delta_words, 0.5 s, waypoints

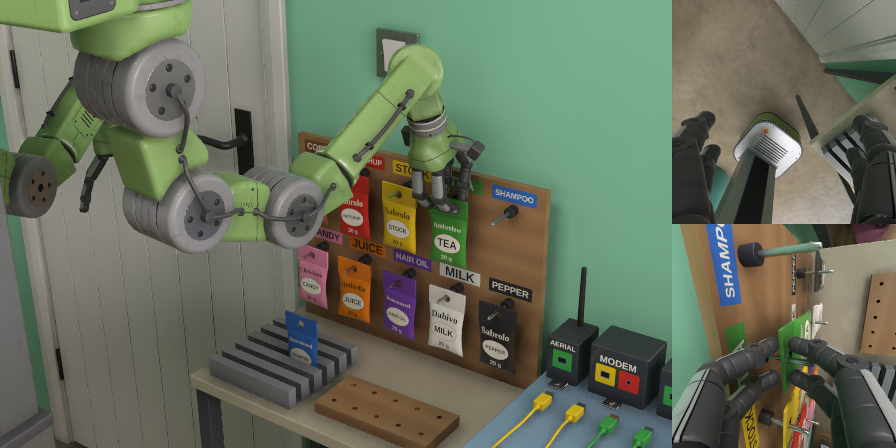R 161 677 1605, 23 93 30, -57 38 -73, 8, tips 18 -12 146, 18 12 147, -18 12 146, -18 -12 146. L -398 745 1801, 0 100 0, 99 0 11, 126, tips 18 74 147, 18 -74 147, -18 -74 147, -18 74 147. Base. Camera 1011, -1 41 91, 100 3 0

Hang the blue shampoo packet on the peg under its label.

R left 12 up 17 near 15 tipnear 1 tipleft 1 open 4t500498500i500502500m500502500r500498500 L left 1 tipaway 0 B500500500
